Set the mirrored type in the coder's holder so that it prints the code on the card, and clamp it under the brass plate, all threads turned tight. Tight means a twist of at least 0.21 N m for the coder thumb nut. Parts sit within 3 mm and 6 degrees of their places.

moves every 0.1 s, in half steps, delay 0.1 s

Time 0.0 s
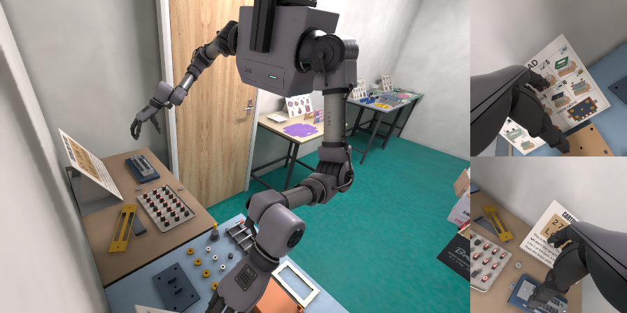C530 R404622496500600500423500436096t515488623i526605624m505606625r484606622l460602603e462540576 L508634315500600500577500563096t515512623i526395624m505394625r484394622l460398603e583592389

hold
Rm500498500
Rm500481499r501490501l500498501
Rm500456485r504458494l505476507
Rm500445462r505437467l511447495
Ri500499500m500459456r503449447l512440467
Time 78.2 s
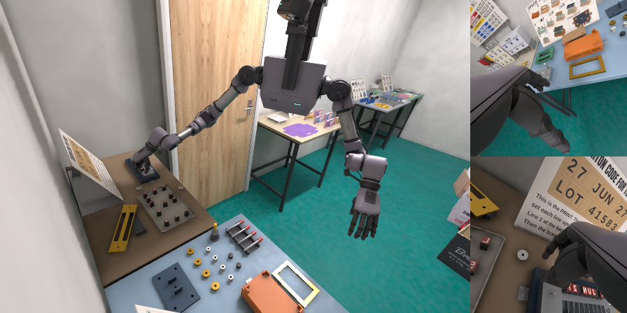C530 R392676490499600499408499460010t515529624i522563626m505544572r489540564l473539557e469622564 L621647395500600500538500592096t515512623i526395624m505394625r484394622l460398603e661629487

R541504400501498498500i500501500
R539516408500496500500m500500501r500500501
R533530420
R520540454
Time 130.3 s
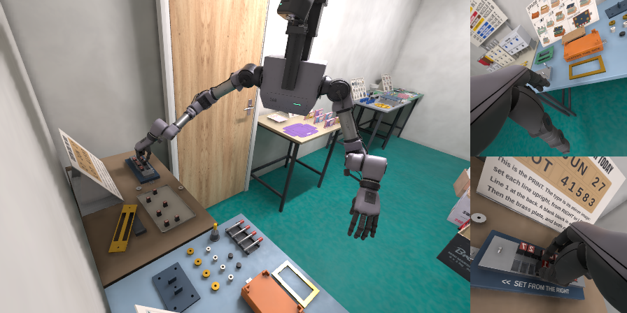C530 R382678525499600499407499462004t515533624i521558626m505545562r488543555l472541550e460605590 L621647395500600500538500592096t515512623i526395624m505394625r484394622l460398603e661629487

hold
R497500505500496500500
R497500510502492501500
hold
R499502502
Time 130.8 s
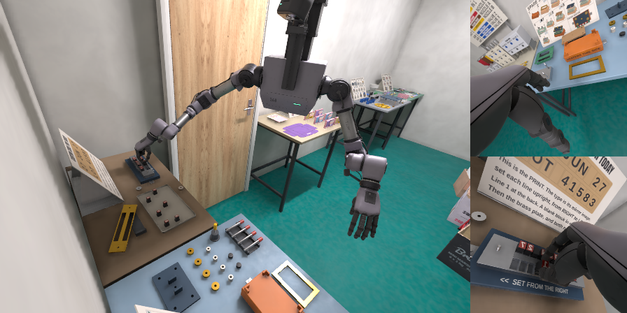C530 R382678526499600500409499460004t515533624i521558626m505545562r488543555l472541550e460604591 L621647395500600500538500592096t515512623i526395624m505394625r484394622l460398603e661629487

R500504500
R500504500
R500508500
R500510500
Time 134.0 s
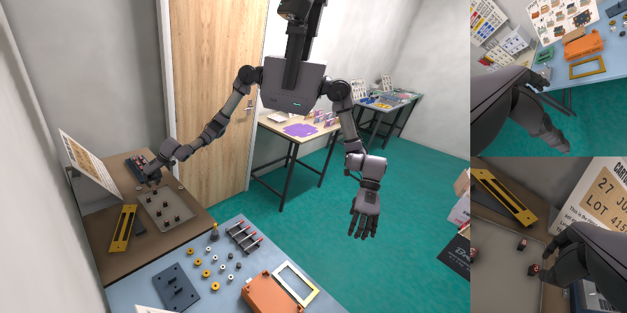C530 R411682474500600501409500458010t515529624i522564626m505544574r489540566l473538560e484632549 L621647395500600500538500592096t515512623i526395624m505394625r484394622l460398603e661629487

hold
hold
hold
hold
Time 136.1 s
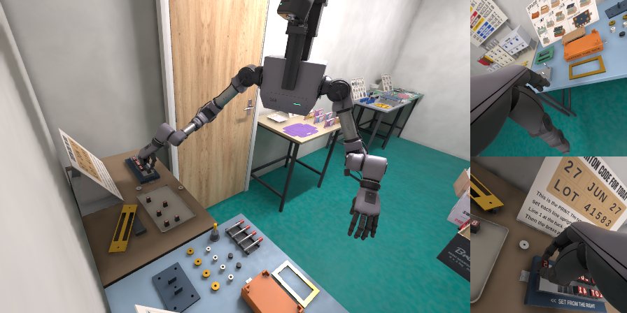C530 R396673502500600500408499460002t514534624i521559626m505544566r488541558l473539553e468620576 L621647395500600500538500592096t515512623i526395624m505394625r484394622l460398603e662629487

R447504592500502500500
R454510584500502500500
R469520556m500501499r500501499l500501499
R485530524500502500500
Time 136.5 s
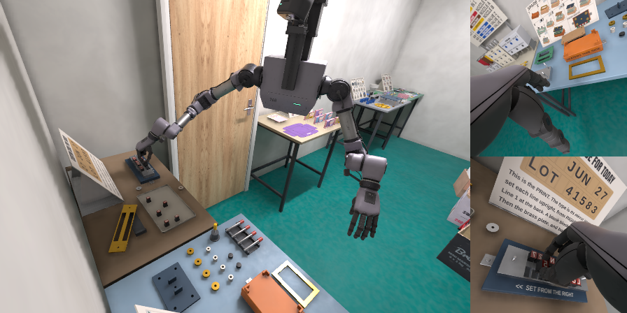C530 R385675520500600500408500461003t514534624i521559626m505544563r488542556l472540552e460605590 L621647396500600500538500592096t515512623i526395624m505394625r484394622l460398603e662629487

R498524504
hold
hold
hold
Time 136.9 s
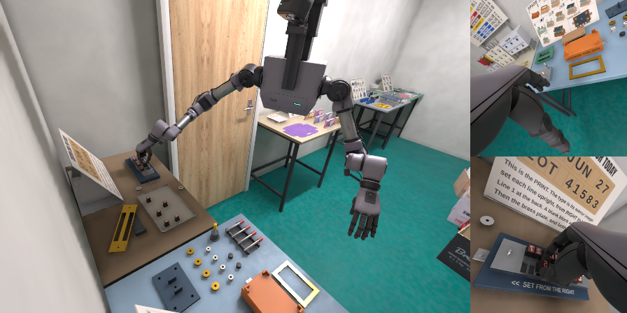C530 R385678522500600500408500462003t514534624i521559626m505545562r488543555l472540551e461607589 L621647396500600500538500592096t515512623i526395624m505394625r484394622l460398603e662629487

R499500506
R499500511497500501500
R497502510
hold
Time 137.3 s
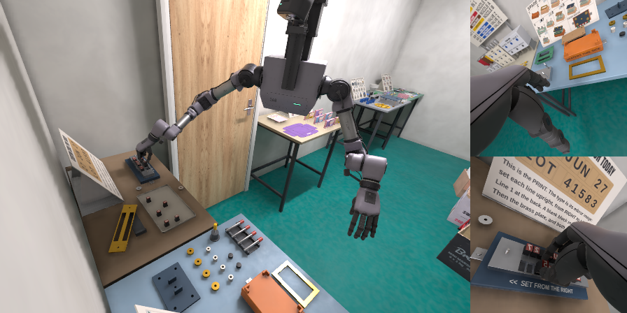C530 R384678523499600499408499462003t514534624i521559626m505545562r488543555l472540551e461606590 L621647396500600500538500592096t515512623i526395624m505394625r484394622l460398603e661629487

R501502498
R500504500
R500508500
R500512500
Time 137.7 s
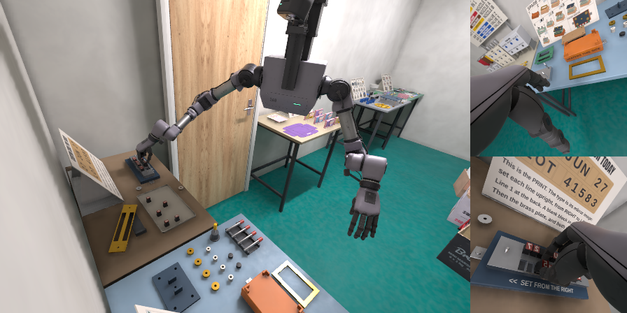C530 R384679523499600498408499462003t514534624i521559626m505545562r488543555l472540551e461606591 L621647395500600500538500592096t515512623i526395624m505394625r484394622l460398603e661629487

hold
hold
Rt504510497
hold
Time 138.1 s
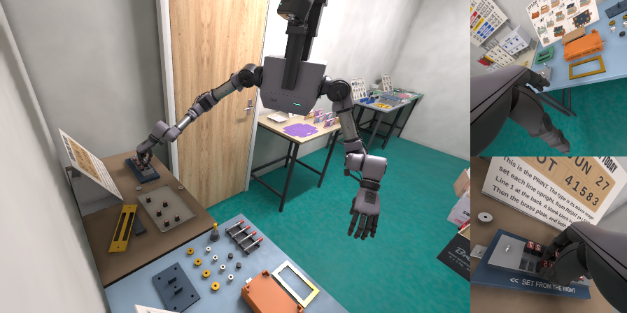C530 R384680523499600498408499462003t514534624i521559626m505545562r488543555l472540551e462607590 L621647396500600500538500592096t515512623i526395624m505394625r484394622l460398603e661629487

Rt502507498i499492497
R500506500t500503499i500497499
R500510500t499500500i500501500
hold
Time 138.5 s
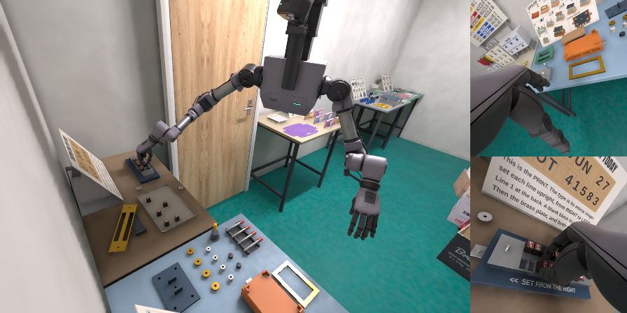C530 R384681523499600499408499462004t514533624i522559626m505545562r488543555l472540551e462608589 L621647396500600500538500592096t515512623i526395624m505394625r484394622l460398603e661629487

R500502500t500499500i500501500
Rt500499500i500501500
Rt500497500i500503500
R502500501t500497500
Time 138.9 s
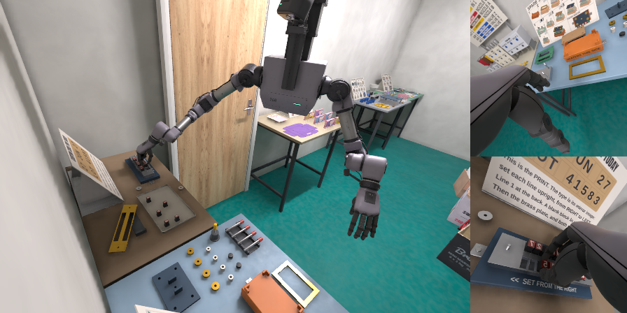C530 R384682523499600498408499462006t514532624i522561626m505545562r488543555l472540551e463609589 L621647396500600500538500592096t515512623i526395624m505394625r484394622l460398603e661629487

R503496499i500503500m500499502r500499502l500499502
R505480487t501499500m500499506r500499505l500499504
R510464467r500499505l500499504
R521472439m500500506r500499505l500499505
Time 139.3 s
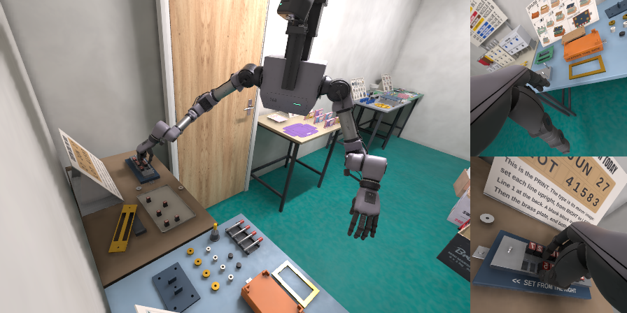C530 R385679521499600498408499462010t514529624i522564626m505544566r488542559l472539554e462608589 L621647396500600500538500592096t515512623i526395624m505394625r484394622l460398603e661629487

R532488413m500500506r500499505
R540500397501498498500m500500505r500499505l500499503
R540500397l500499502
R537500400502496501500
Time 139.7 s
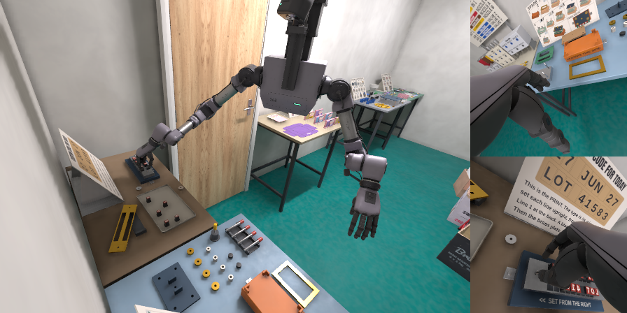C530 R392676503500600499408499461010t515529624i522565626m505543573r489540565l473538558e466616579 L621647395500600500538500592096t515512623i526395624m505394625r484394622l460398603e661629487

R537500400m500500501
R537502402501498498500
R537500400
R537500400500498500500
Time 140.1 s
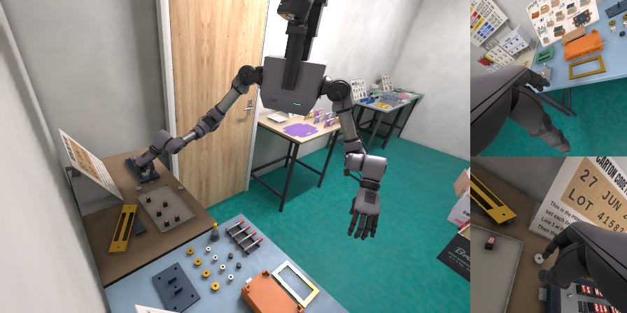C530 R399676485500600500408500460010t515529624i522565626m505543574r489540566l473538559e474626558 L621647396500600500538500592096t515512623i526395624m505394625r484394622l460398603e661629487

R537502404
R534518414500498500500
R526532428
R515538458502498501500
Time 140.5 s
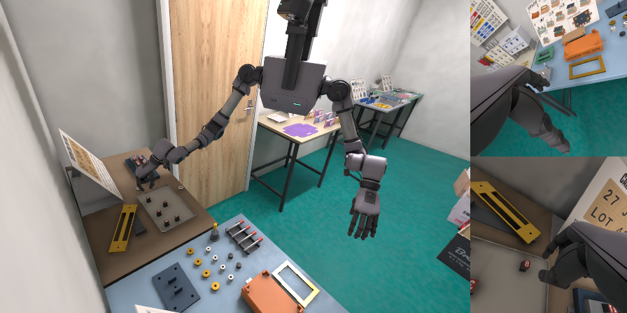C530 R406678464500600500409500459010t515529624i522565626m505543574r489540566l473538559e481628537 L621647395500600500538500592096t515512623i526395624m505394625r484394622l460398603e661629487

R506534485
R500522500
hold
hold
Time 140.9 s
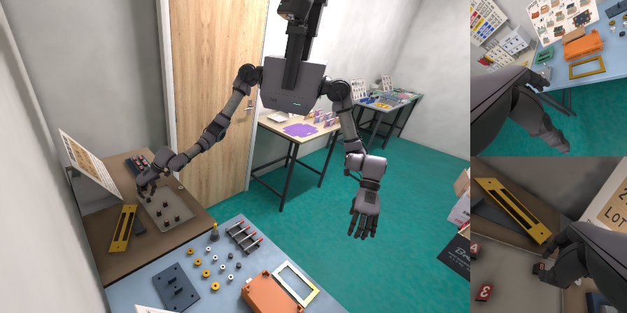C530 R408685459500600501409500458010t515529624i522565626m505543574r489540566l473538559e484628530 L621647396500600500538500592096t515512623i526395624m505394625r484394622l460398603e661629487

R500500500
R500502500t501501500i500497500
R502512501t500505500i499494500
R501522503i499494500
R501520503t500504500i499493499
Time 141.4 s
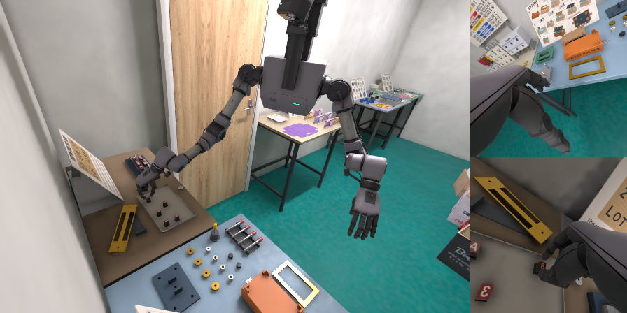C530 R408686459500600501409500458006t515531624i522561626m505543574r489540566l473538559e484628530 L621647395500600500538500592096t515512623i526395624m505394625r484394622l460398603e661629487

R500508500t501500500i500497499
R500504500t501505499i499494498m500500499
R502498501t501510497i499491497m500500497r500500497l500500497
R502474501t501512497i499491497
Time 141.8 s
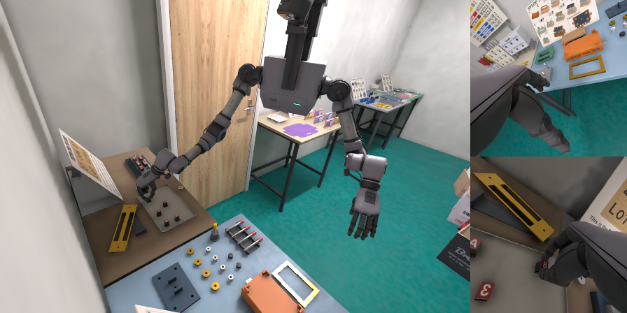C530 R408688459500600500409500458004t515531625i521558626m505544574r489540566l473538559e484628529 L621647395500600500538500592096t515512623i526395624m505394625r484394622l460398603e661629487

R498448504i499490497m500500497r500500497
R491432522m500500497r500500497l500500498
R482432547t503510497i499489496m500500497l500500498
R473456574500500500500m500500497r500500497l500500498
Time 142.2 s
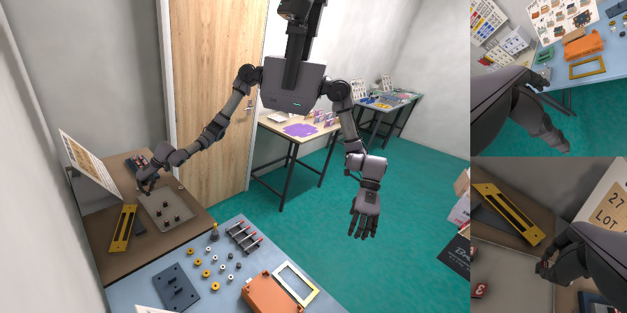C530 R407677462500600500409500458003t514533624i521558626m505544570r489540561l473538556e483628534 L621647395500600500538500592096t515512623i526395624m505394625r484394622l460398603e662629487

R466482591498502499500
R464496603m500500497r500501497l500501498
R465500601500502500500
R463500600500502500500m500500497r500501498l500501498
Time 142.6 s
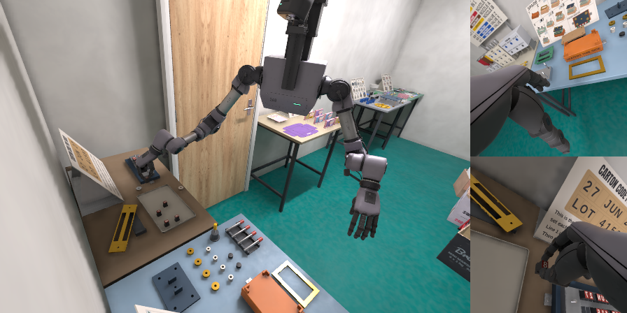C530 R401673479500600500409500459003t514533624i521558626m505544567r489541559l473538554e475627553 L621647396500600500538500592096t515512623i526395624m505394625r484394622l460398603e662629487

R463500600500504500500
R463500600m500501498r500501499l500501499
R464500599
R464504594498502499500
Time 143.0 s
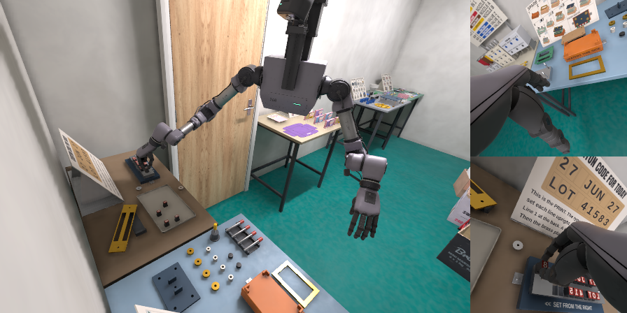C530 R393673503499600500408499461003t514533624i521558626m505544564r488542557l472539552e467618576 L621647396500600500538500592096t515512623i526395624m505394625r484394622l460398603e662629487

R467510589
R479522557
R492528523
R501522503
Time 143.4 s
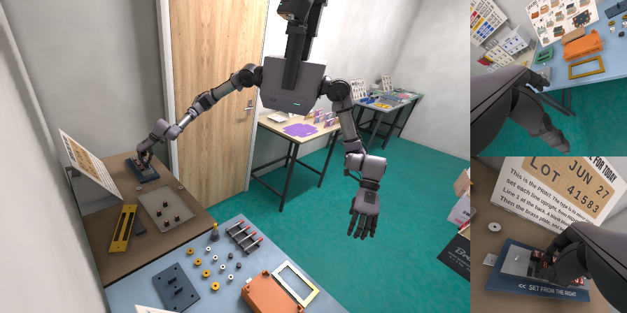C530 R387676518500600499408499461004t514533624i521558626m505545563r488542556l472540552e461607589 L621648396500600500538500592096t515512623i526395624m505394625r484394622l460398603e662629487

hold
R499500502
hold
R500500500500502500500
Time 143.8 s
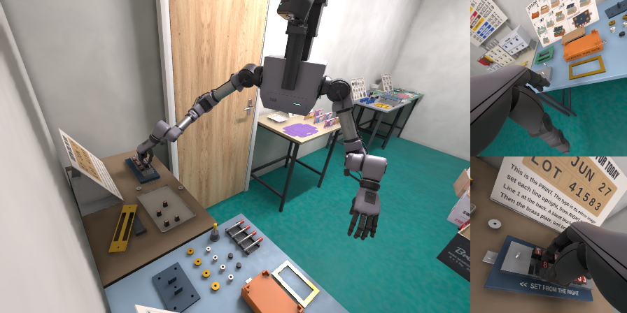C530 R387678518500600499408499461004t514533624i521558626m505545563r488542556l472540552e462608589 L621647396500600500538500592096t515512623i526395624m505394625r484394622l460398603e661629487

R497500505499504502500
R495500509498504504500
R495502509
R498502504500502500500
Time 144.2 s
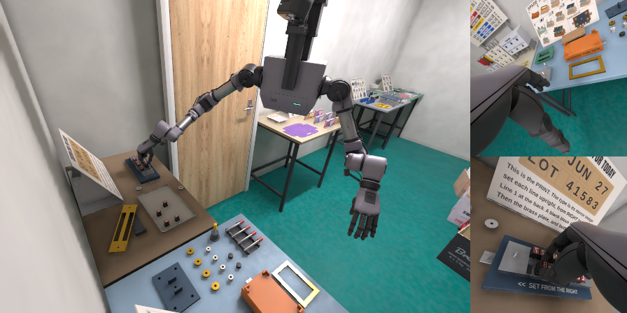C530 R387678520498600498407498463004t514533624i521558626m505545563r488542556l472540552e463608589 L621647396500600500538500592096t515512623i526395624m505394625r484394622l460398603e661629487

R500502500
R501504498
R500508500
R500512500
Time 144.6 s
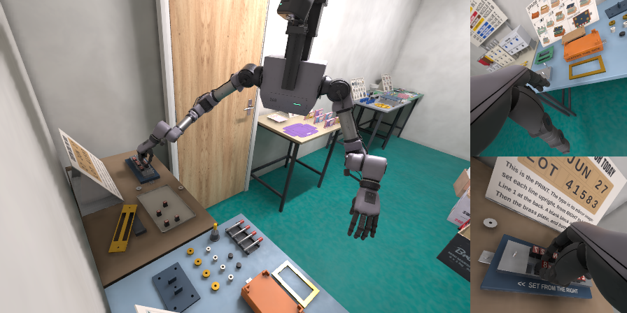C530 R387679520499600498407498464004t514533624i521558626m505545563r488542556l472540552e463609589 L621647396500600500538500592096t515512623i526395624m505394625r484394622l460398603e661629487

hold
hold
R500500500t504511497r500501499l500501499
hold
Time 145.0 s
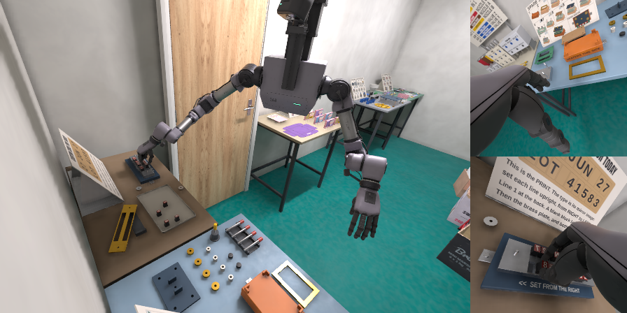C530 R387680520499600498407498464004t514533624i521558626m505545563r488542556l472540551e464610588 L621647396500600500538500592096t515512623i526395624m505394625r484394622l460398603e661629487

Rt503508498i499493498
R500504500t501503499i500497499r500499501l500499500
R500510500t499500500i500500499l500499501
Rt499499500i500500499
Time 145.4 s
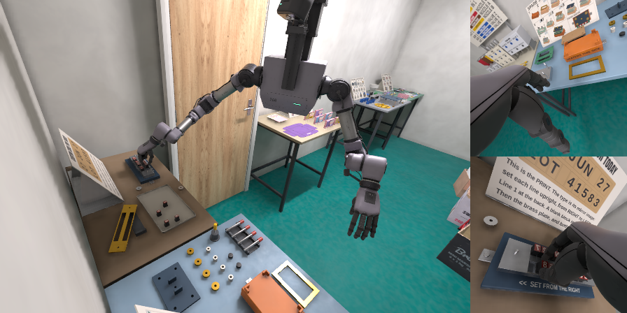C530 R387681520499600498407498464005t515532624i521558626m505545563r488543556l472540551e464610588 L621647396500600500538500592096t515512623i526395624m505394625r484394622l460398603e661629487

Ri500501500
R499500502t500499500
Rt500497499i500503500
Rt500495500i500504500
